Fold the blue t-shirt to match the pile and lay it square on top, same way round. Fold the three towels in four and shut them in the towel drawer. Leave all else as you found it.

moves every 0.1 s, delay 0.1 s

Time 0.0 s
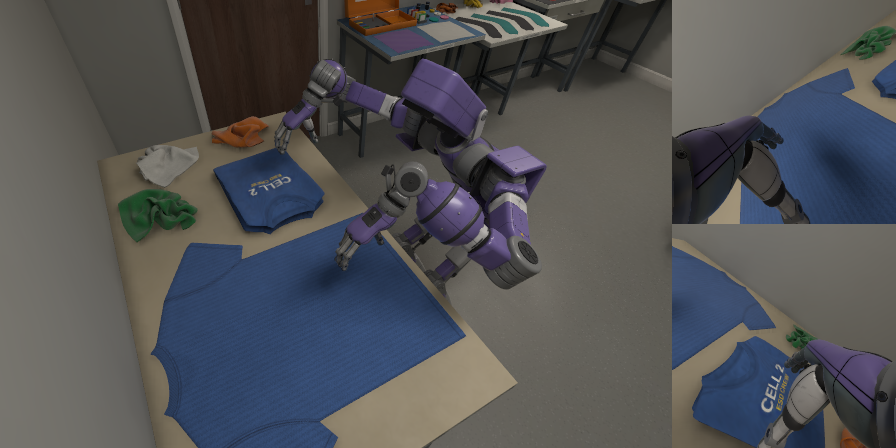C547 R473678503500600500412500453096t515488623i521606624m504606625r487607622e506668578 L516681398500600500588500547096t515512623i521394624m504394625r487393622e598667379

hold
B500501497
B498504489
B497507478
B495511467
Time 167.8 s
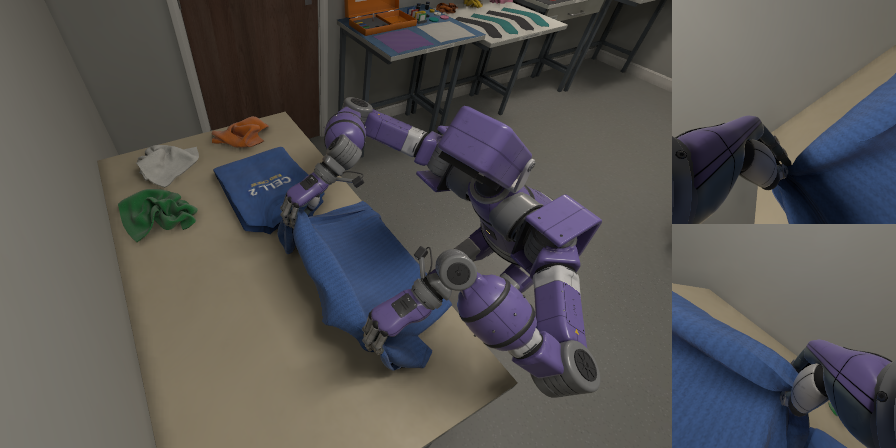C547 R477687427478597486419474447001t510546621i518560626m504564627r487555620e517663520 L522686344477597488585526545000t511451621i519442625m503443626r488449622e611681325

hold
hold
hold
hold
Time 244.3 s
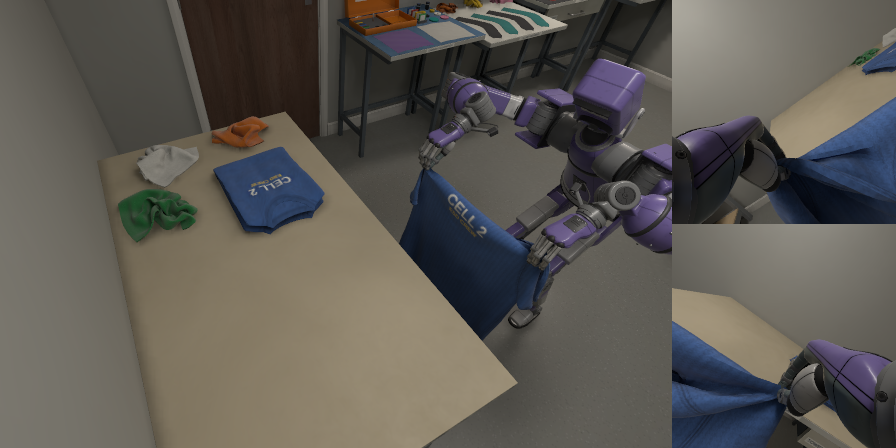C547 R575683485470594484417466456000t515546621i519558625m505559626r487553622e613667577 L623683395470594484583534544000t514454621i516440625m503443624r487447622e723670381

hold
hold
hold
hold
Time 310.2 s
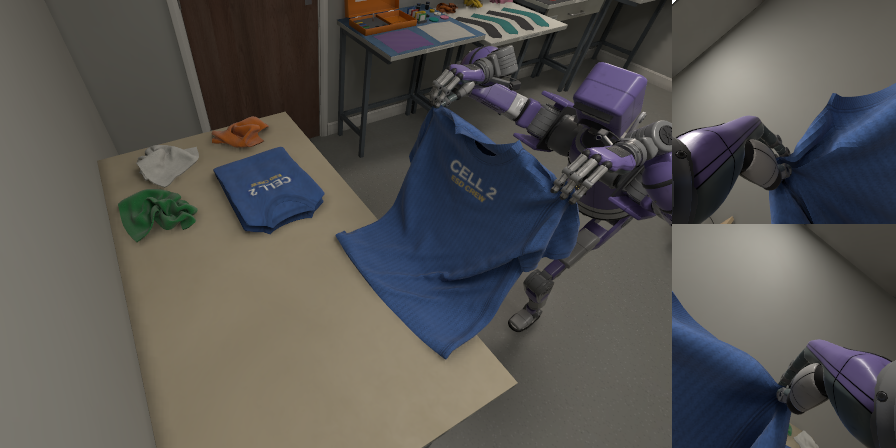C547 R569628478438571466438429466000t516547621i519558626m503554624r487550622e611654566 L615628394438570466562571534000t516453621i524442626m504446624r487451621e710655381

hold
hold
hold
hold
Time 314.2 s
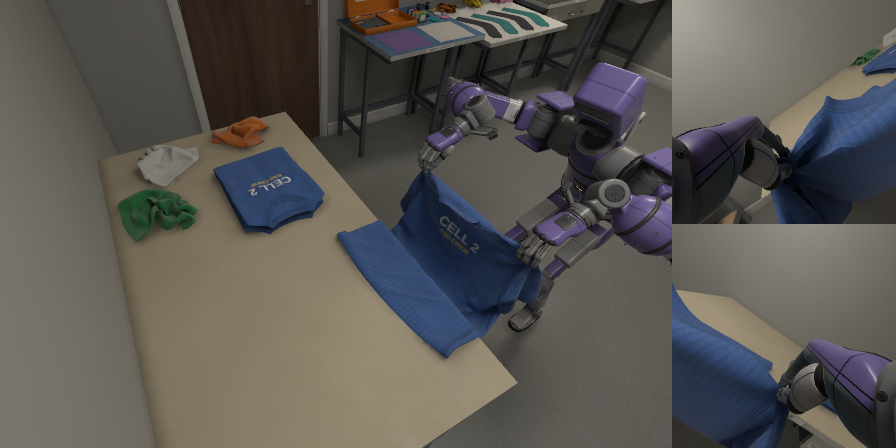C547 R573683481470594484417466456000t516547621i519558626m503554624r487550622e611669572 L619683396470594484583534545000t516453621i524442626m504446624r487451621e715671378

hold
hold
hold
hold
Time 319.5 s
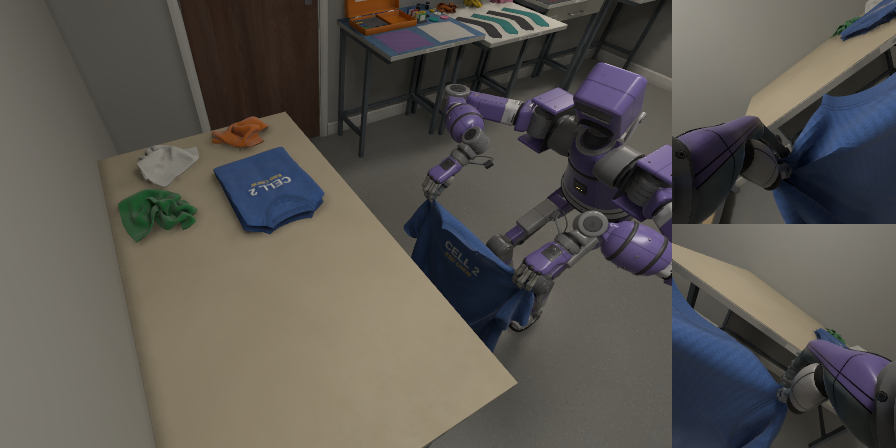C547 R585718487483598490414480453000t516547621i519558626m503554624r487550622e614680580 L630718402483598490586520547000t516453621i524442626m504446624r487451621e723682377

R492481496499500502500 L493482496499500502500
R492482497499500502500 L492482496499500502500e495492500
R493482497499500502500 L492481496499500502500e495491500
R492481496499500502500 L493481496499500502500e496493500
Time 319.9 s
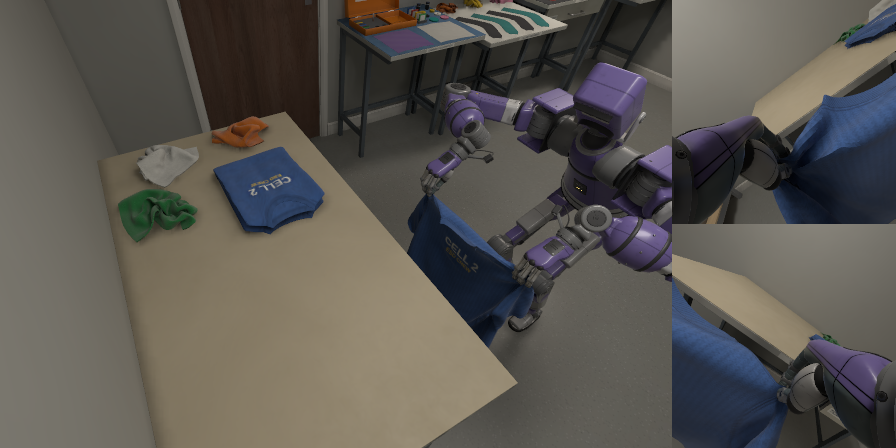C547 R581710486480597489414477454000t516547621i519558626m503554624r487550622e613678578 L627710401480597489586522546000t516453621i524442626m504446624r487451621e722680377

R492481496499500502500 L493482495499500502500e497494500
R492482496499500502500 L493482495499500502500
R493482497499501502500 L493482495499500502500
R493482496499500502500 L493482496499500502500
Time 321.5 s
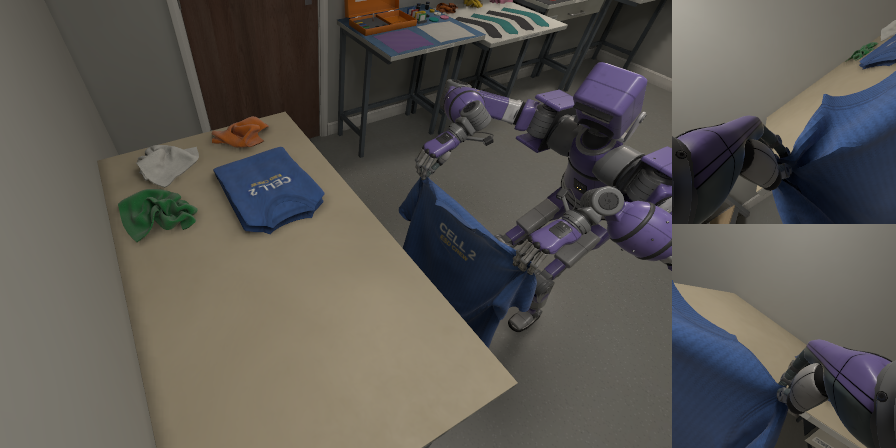C547 R572689481473595485416469455000t516547621i519558626m503554624r487550622e611672573 L618690396473595485584531545000t516453621i524442626m504446624r487451621e716673378

hold
hold
hold
hold
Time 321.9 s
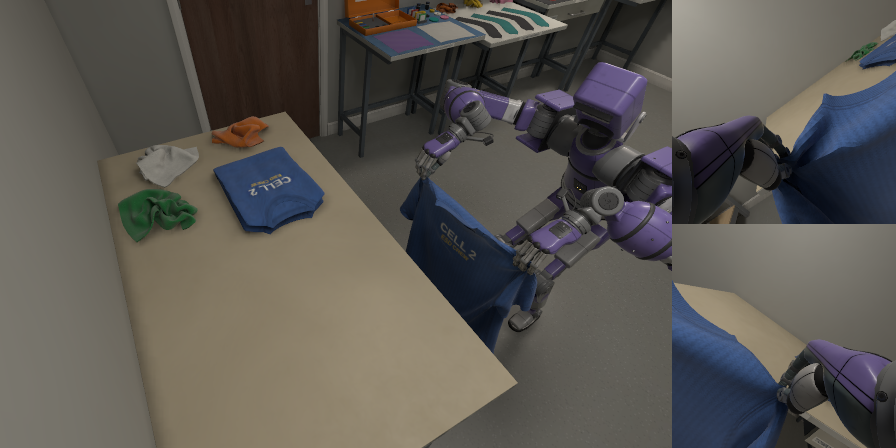C547 R572689481473595485416469455000t516547621i519558626m503554624r487550622e611672573 L618690396473595485584531545000t516453621i524442626m504446624r487451621e716673378

hold
hold
hold
hold
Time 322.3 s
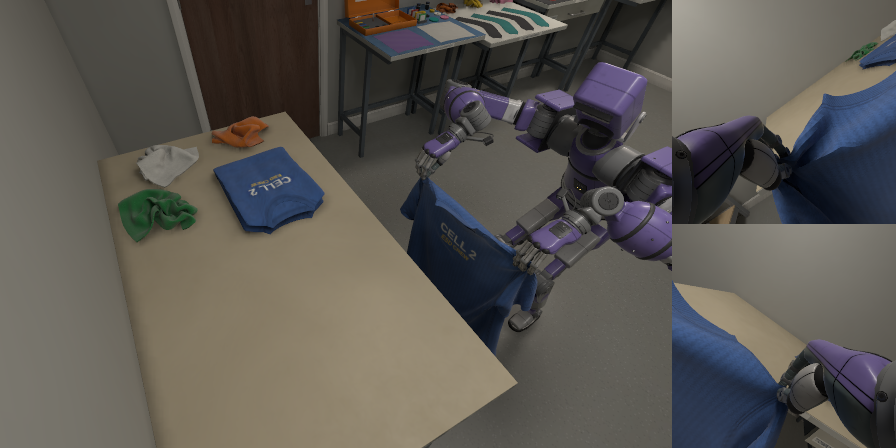C547 R572690481473595485416469455000t516547621i519558626m503554624r487550622e611672573 L619690396473595485584531545000t516453621i524442626m504446624r487451621e716673378

hold
hold
hold
hold
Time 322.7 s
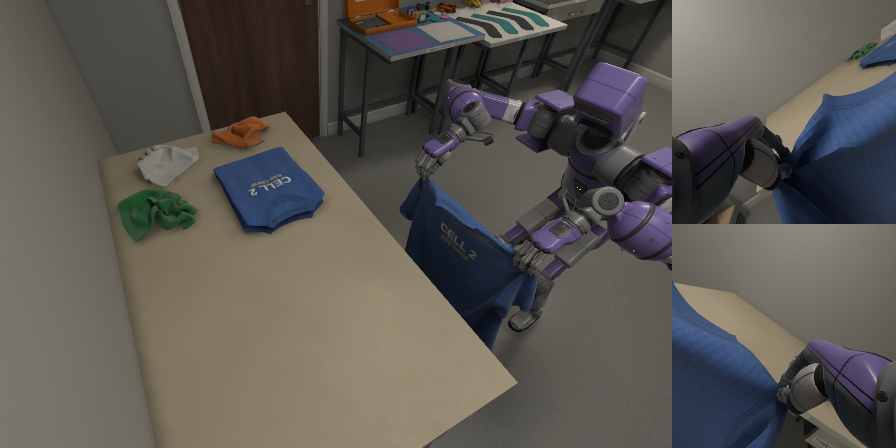C547 R572690481473595485416469455000t516547621i519558626m503554624r487550622e611672573 L619690396473595485584531545000t516453621i524442626m504446624r487451621e716673378

hold
hold
hold
hold
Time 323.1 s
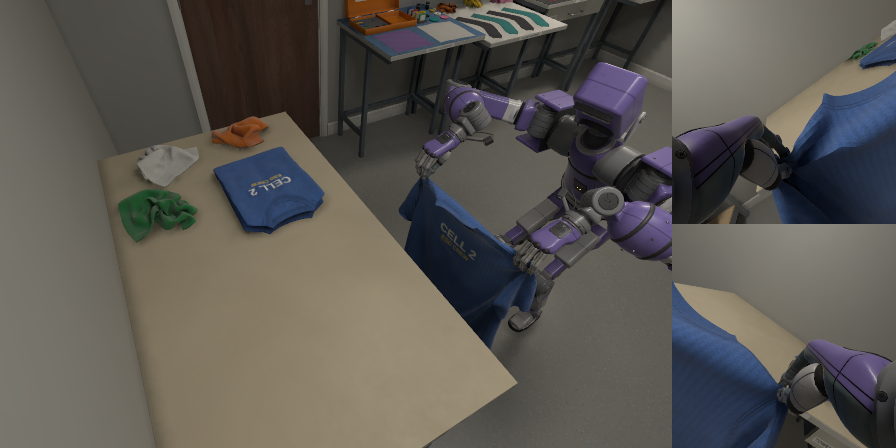C547 R572690481473595485416469455000t516547621i519558626m503554624r487550622e611672573 L619690396473595485584531545000t516453621i524442626m504446624r487451621e716673378

hold
hold
hold
hold
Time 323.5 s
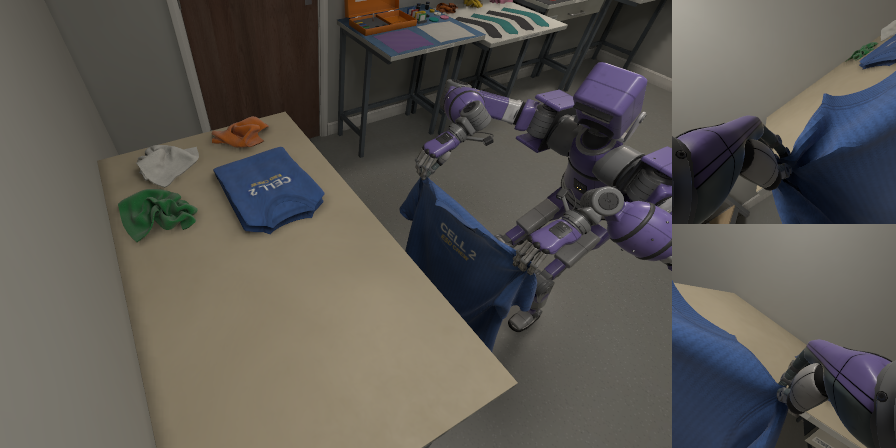C547 R572690481473595485416469455000t516547621i519558626m503554624r487550622e611672573 L619690396473595485584531545000t516453621i524442626m504446624r487451621e716673378

hold
hold
hold
hold
hold
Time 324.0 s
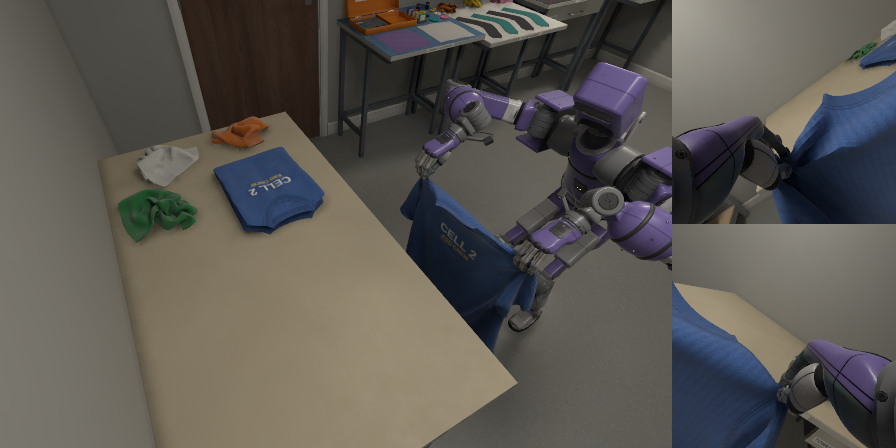C547 R572689481473595485416469455000t516547621i519558626m503554624r487550622e611672573 L619690396473595485584531545000t516453621i524442626m504446624r487451621e716673378

hold
hold
hold
hold
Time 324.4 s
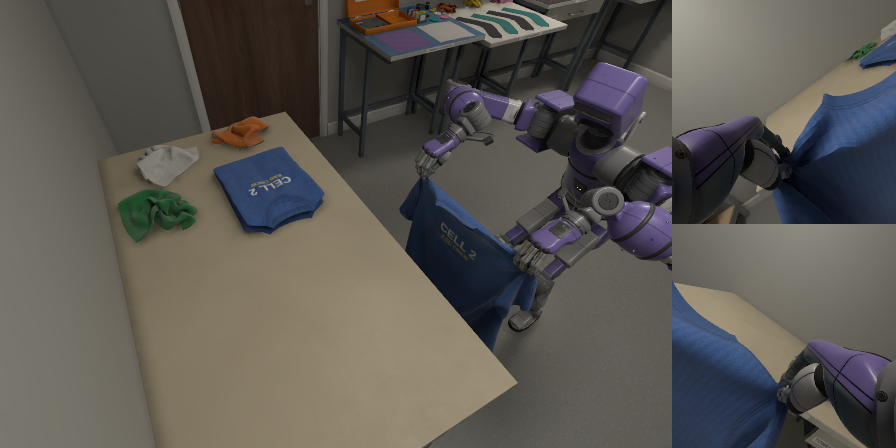C547 R572690481473595485416469455000t516547621i519558626m503554624r487550622e611672573 L619690396473595485584531545000t516453621i524442626m504446624r487451621e716673378

hold
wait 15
B501500500
hold
B502500500
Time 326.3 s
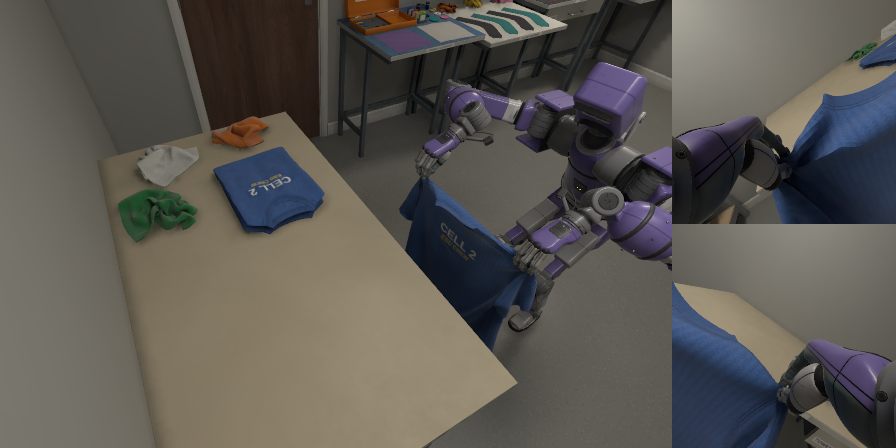C547 R572689481473595485416469455000t516547621i519558626m503554624r487550622e611672573 L618690396473595485584531545000t516453621i524442626m504446624r487451621e716673377

hold
B502500500
B503500500
B504500500
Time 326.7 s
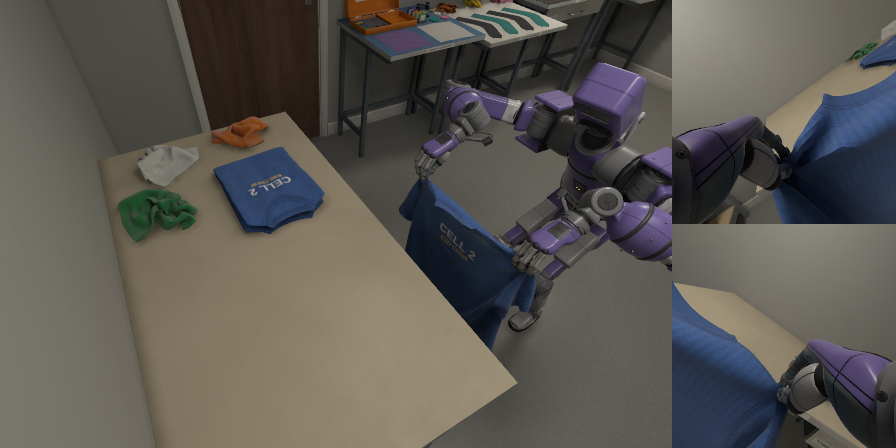C547 R572689481473595485416469455000t516547621i519558626m503554624r487550622e610672572 L618690395473595485584531545000t516453621i524442626m504446624r487451621e715673377

B504500500
B504500500
B504500500
B505500500
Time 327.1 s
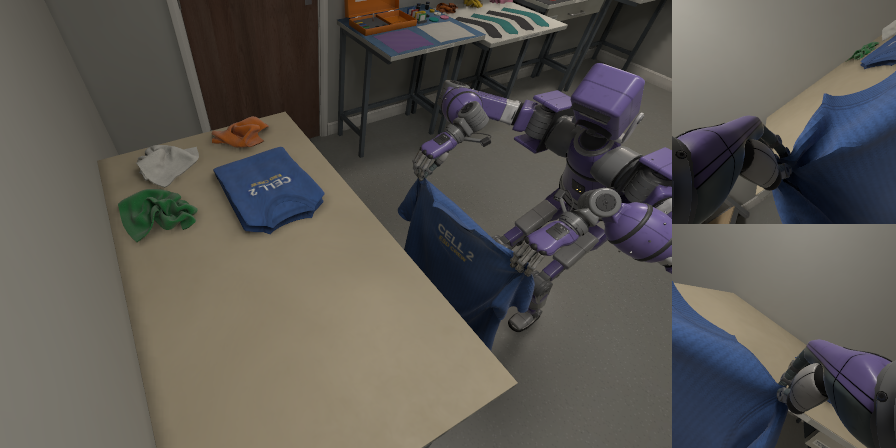C547 R570689480473595485416469455000t516547621i519558626m503554624r487550622e609672572 L616690394473595485584531545000t516453621i524442626m504446624r487451621e714673376

B506500500
B506500500
B506500500
B507500500
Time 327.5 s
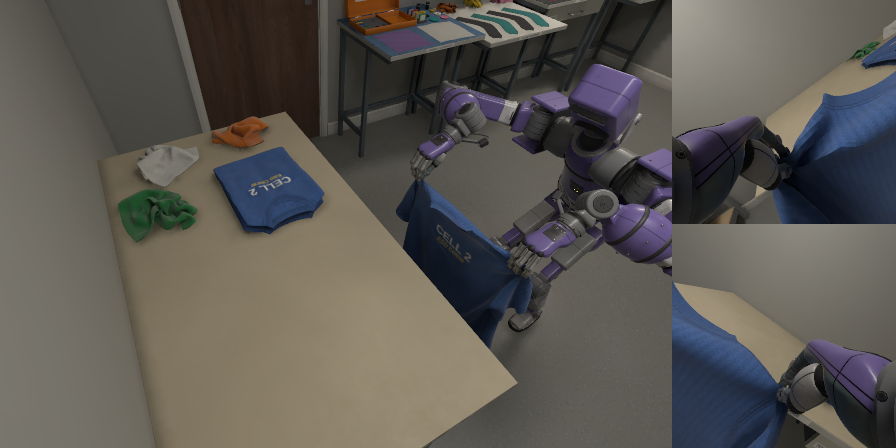C547 R568690479473595485416469455000t516547621i519558626m503554624r487550622e607672571 L614690393473595485584531545000t516453621i524442626m504446624r487451621e712673375

B507500500
B508500500
B508500500
B509500500
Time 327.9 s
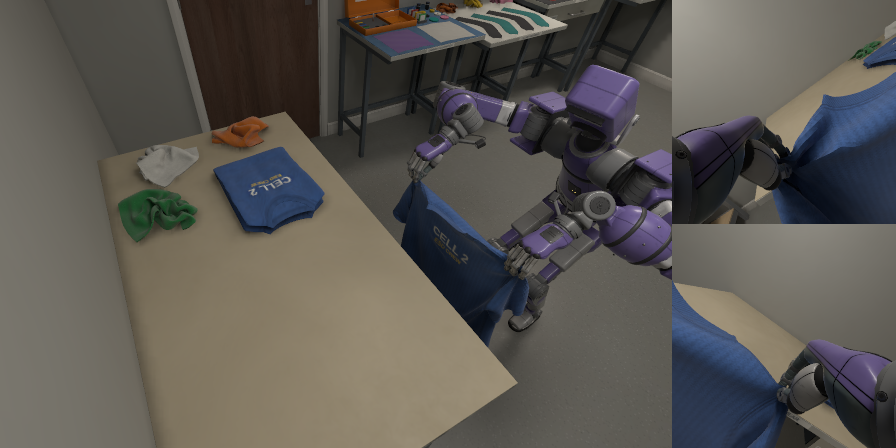C547 R566689477473595485416469455000t516547621i519558626m503554624r487550622e604672569 L612690392473595485584531545000t516453621i524442626m504446624r487451621e709673374

B509500500
B509500500
B509500500
B510500500
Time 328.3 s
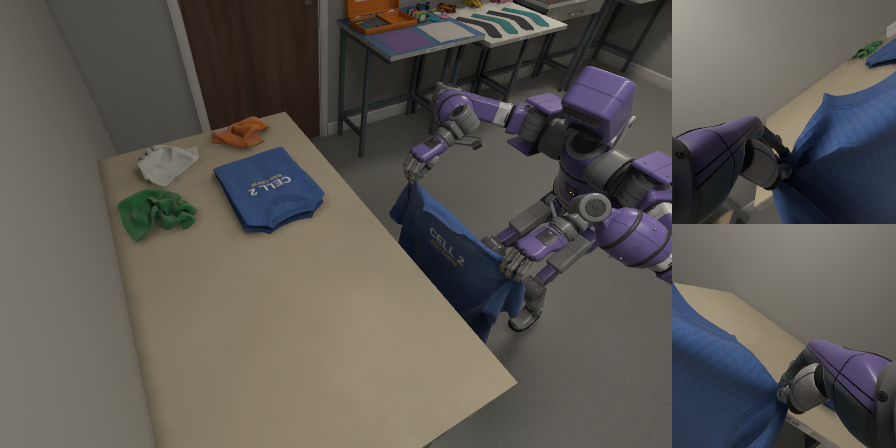C547 R562690475473595485416469455000t516547621i519558626m503554624r487550622e601672567 L608690390473595485584531545000t516453621i524442626m504446624r487451621e706673372

B511500500
B511500500
B511500500
B512500500
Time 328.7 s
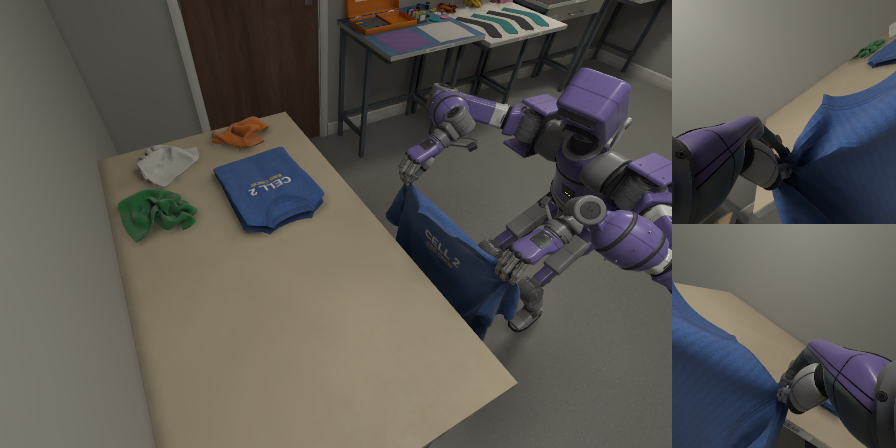C547 R558690473473595485416469455000t516547621i519558626m503554624r487550622e597672565 L604690388473595485584531545000t516453621i524442626m504446624r487451621e702673370

B512500500
B513500500
B513500500
B513500500
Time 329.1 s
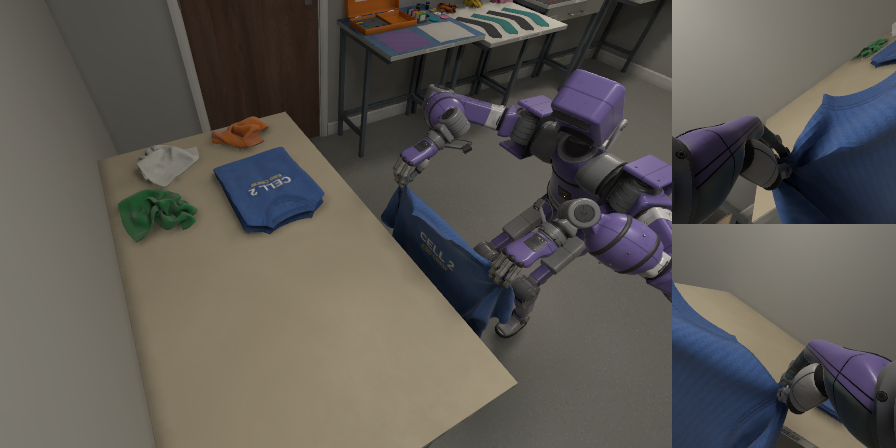C547 R554689471473595485416469455000t516547621i519558626m503554624r487550622e593672563 L600690386473595485584531545000t516453621i524442626m504446624r487451621e698673368

B513500500
B514500500
B514500500
B514500500
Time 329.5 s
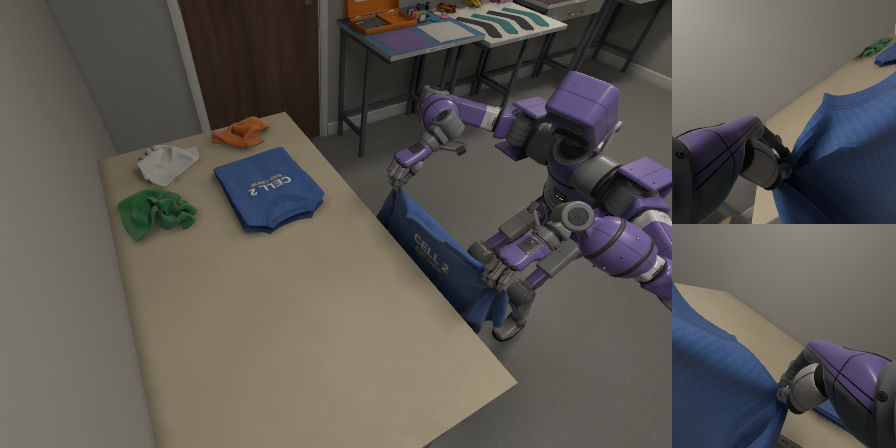C547 R549689468473595485416469455000t516547621i519558626m503554624r487550622e588672560 L595690383473595485584531545000t516453621i524442626m504446624r487451621e693673365

B514500500
B515500500
B515500500
B516500500
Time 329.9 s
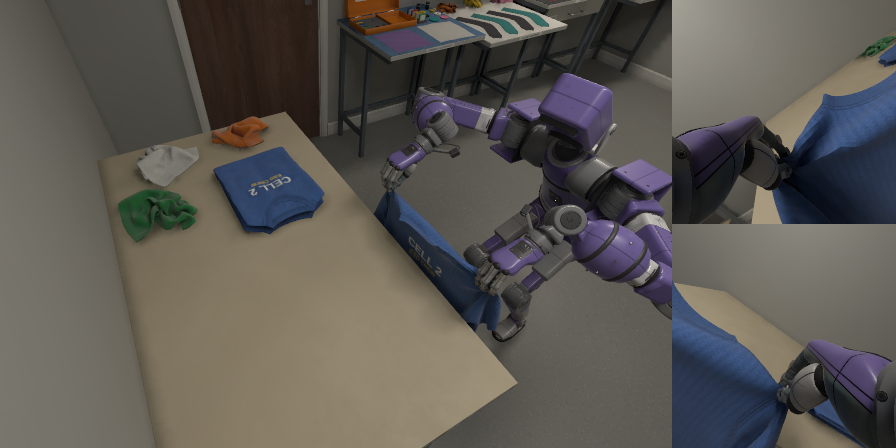C547 R544689466473595485416469455000t516547621i519558626m503554624r487550622e583672558 L590690380473595485584531545000t516453621i524442626m504446624r487451621e688673362

B516500500
B516500500
B516500500
B517500500
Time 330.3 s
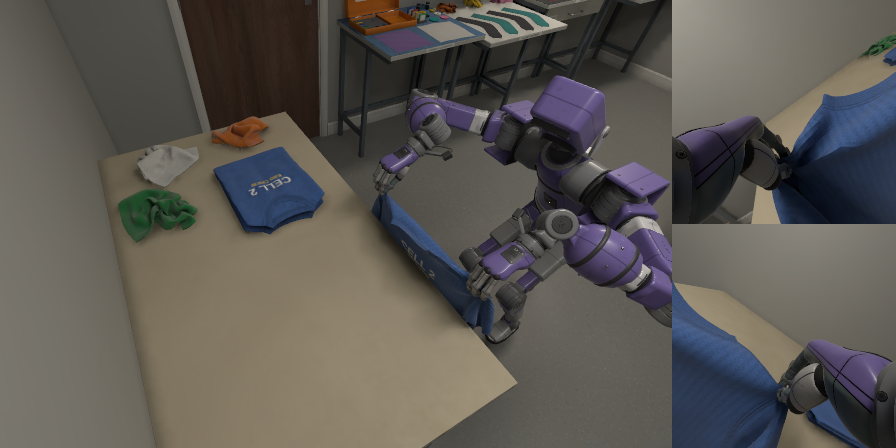C547 R539690463473595485416469455000t516547621i519558626m503554624r487550622e577672555 L585690378473595485584531545000t516453621i524442626m504446624r487451621e682673359

B517500500
B517500500
B517500500
B517500500
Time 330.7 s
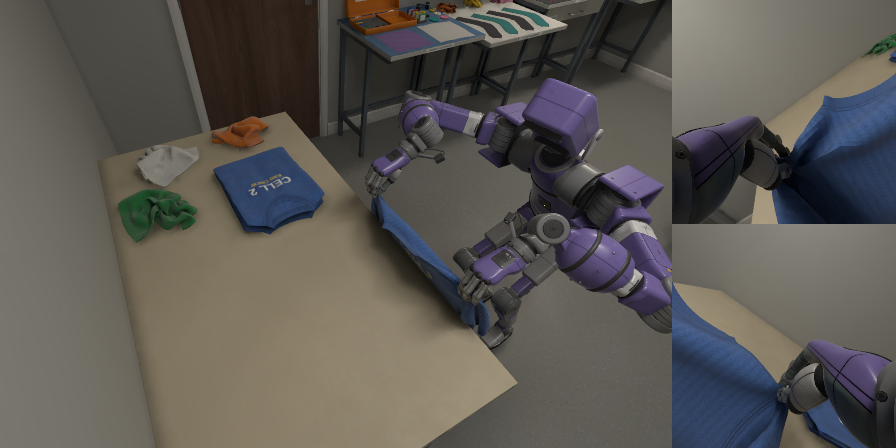C547 R532689459473595485416469455000t516547621i519558626m503554624r487550622e571672551 L578690374473595485584531545000t516453621i524442626m504446624r487451621e676673356

B518500500
B518500500
B518500500
B518500500
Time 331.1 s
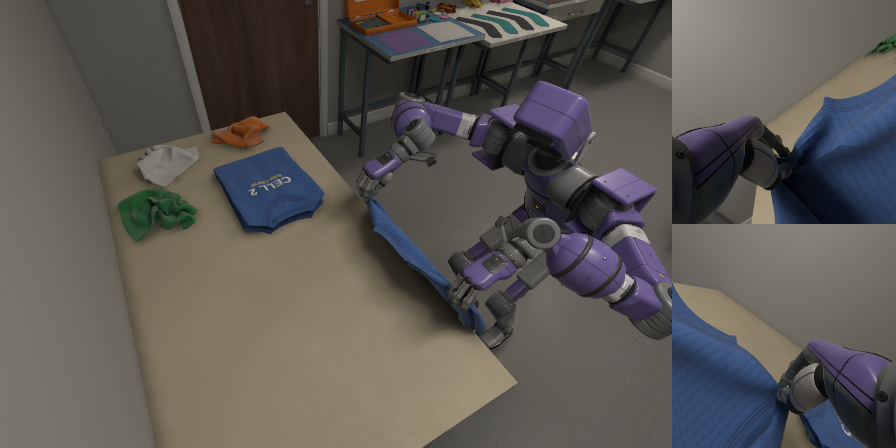C547 R526690456473595485416469455000t516547621i519558626m503554624r487550622e565672548 L572690370473595485584531545000t516453621i524442626m504446624r487451621e670673353

B518500500
B519500500
B518501500
B518501500
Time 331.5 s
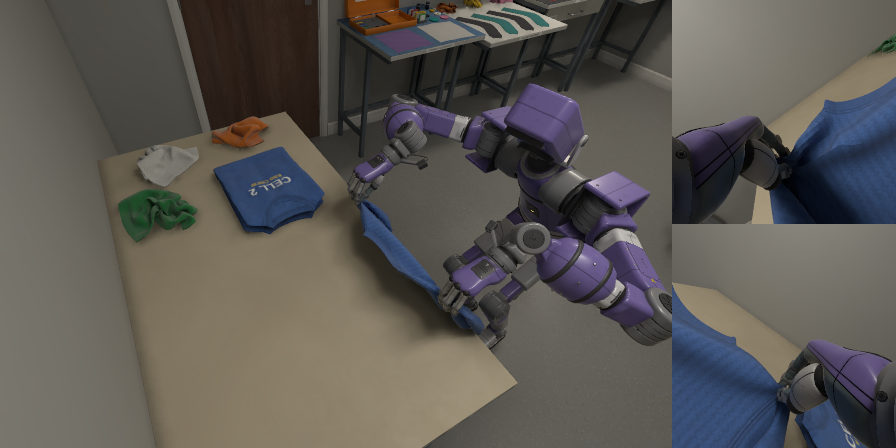C547 R519689452473595485416469455000t516547621i519558626m503554624r487550622e558672544 L565690367473595485584531545000t516453621i524442626m504446624r487451621e663673349

B518500500
B519500500
B520500500
B519500500
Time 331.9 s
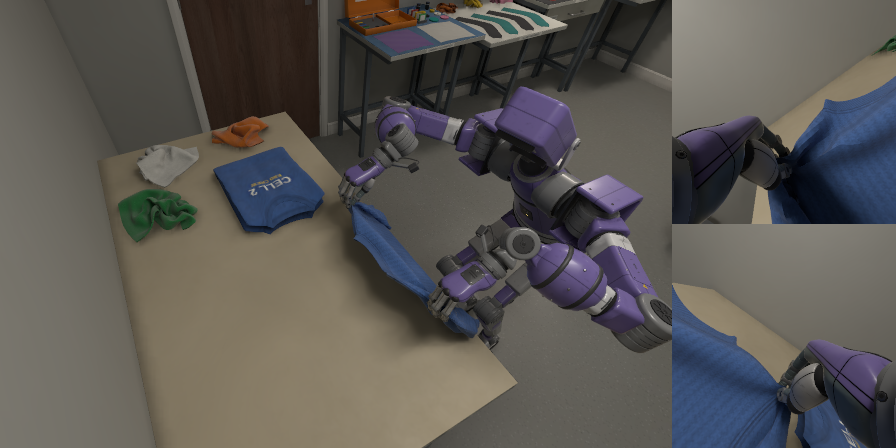C547 R513689449473595485416469455000t516547621i519558626m503554624r487550622e552672541 L559690364473595485584531545000t516453621i524442626m504446624r487451621e657673345

B519500500
B519500500
B519500500
B519500500
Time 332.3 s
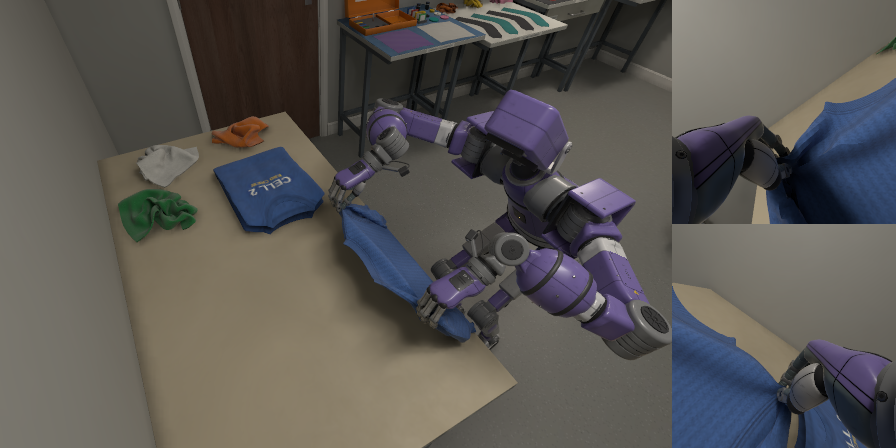C547 R506689445473595485416469455000t516547621i519558626m503554624r487550622e545672537 L552690359473595485584531545000t516453621i524442626m504446624r487451621e650673342

B519500500
B519500500
B519500500
B519500500
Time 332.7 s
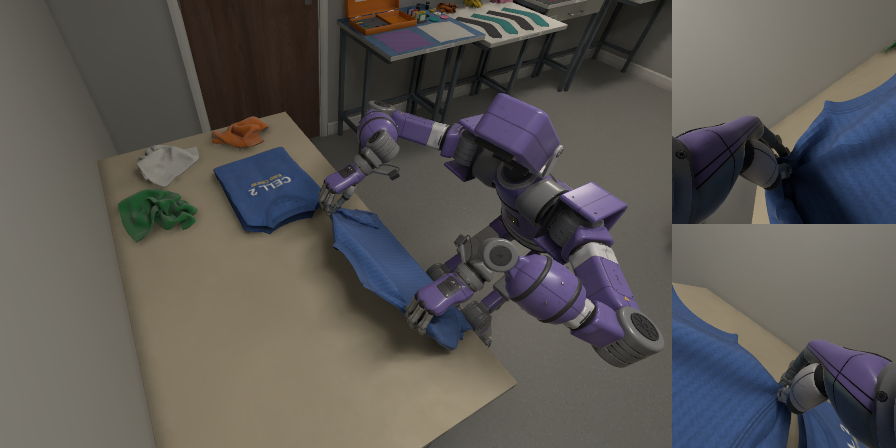C547 R500689441473595485416469455000t516547621i519558626m503554624r487550622e538672533 L546690356473595485584531545000t516453621i524442626m504446624r487451621e643673338

B519500500
B519500501
B519500501
B519500500
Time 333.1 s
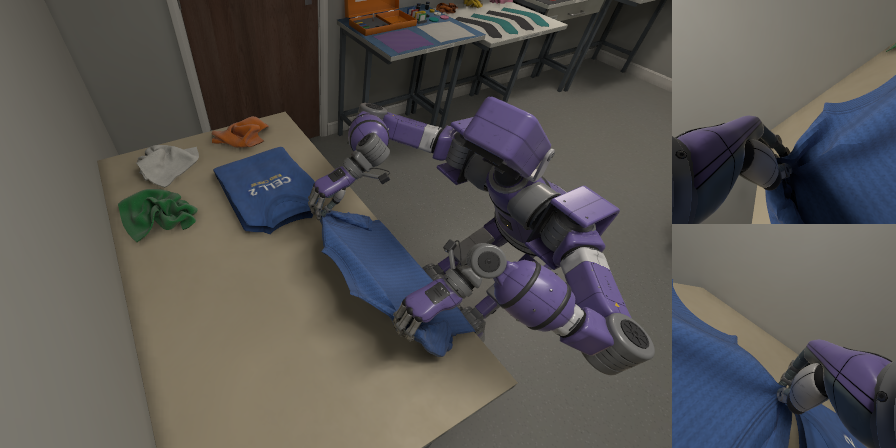C547 R492689437473595485416469455000t516547621i519558626m503554624r487550622e531672529 L538690352473595485584531545000t516453621i524442626m504446624r487451621e636673334

B519500499
B519500500
B518500500
B518500500
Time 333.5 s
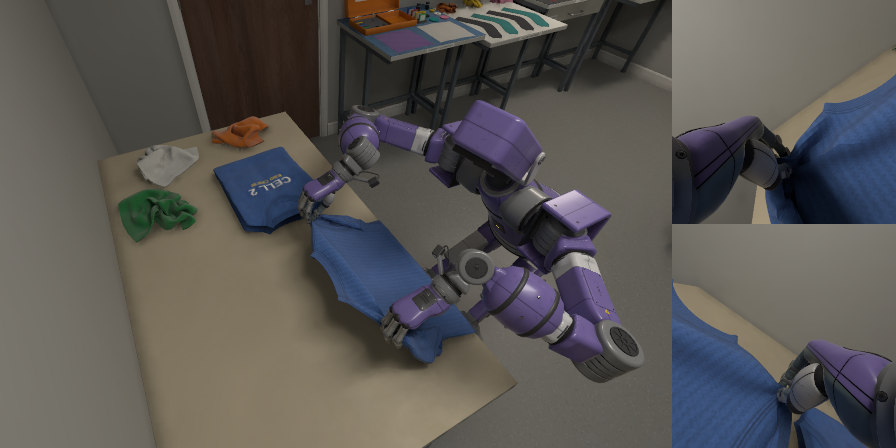C547 R485689433473595485416469455000t516547621i519558626m503554624r487550622e524672526 L531690348473595485584531545000t516453621i524442626m504446624r487451621e629673331

B518500500
B518500500
B518500500
B518500500
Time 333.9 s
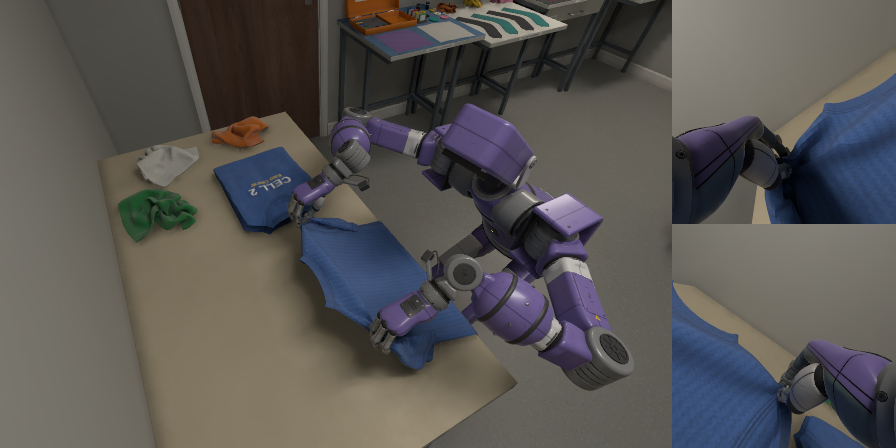C547 R478690430473595485416469455000t516547621i519558626m503554624r487550622e518672522 L525690345473595485584531545000t516453621i524442626m504446624r487451621e623673327

B518500500
B517500500
B517500500
B517500500
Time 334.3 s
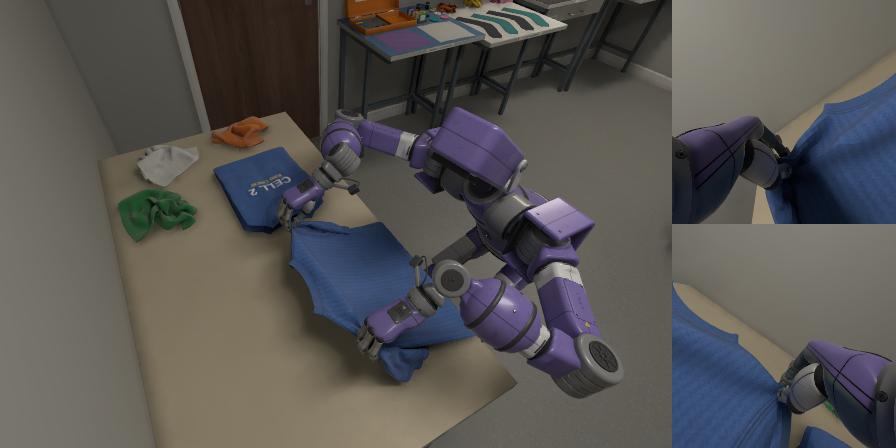C547 R472690426473595485416469455000t516547621i519558626m503554624r487550622e511672519 L518690341473595485584531545000t516453621i524442626m504446624r487451621e616673324

B517500500
B516500500
B516500500
B516500500
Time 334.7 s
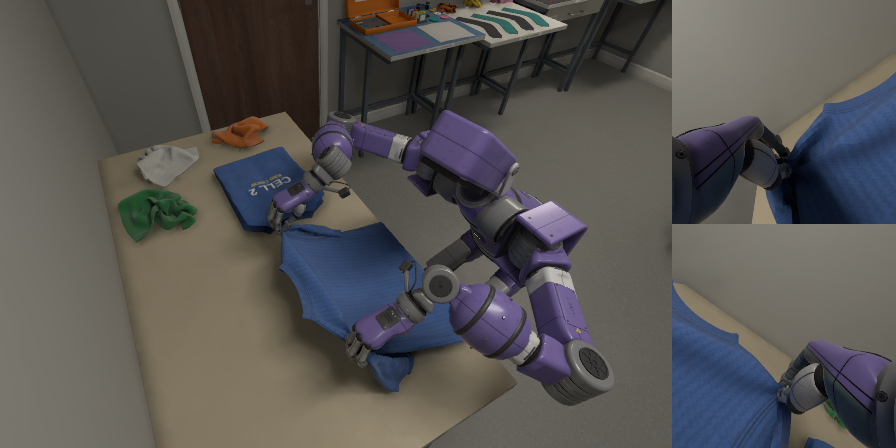C547 R466689423473595485416469455000t516547621i519558626m503554624r487550622e505672515 L512690338473595485584531545000t516453621i524442626m504446624r487451621e610673320

B516500500
B516500500
B516500500
B515500500
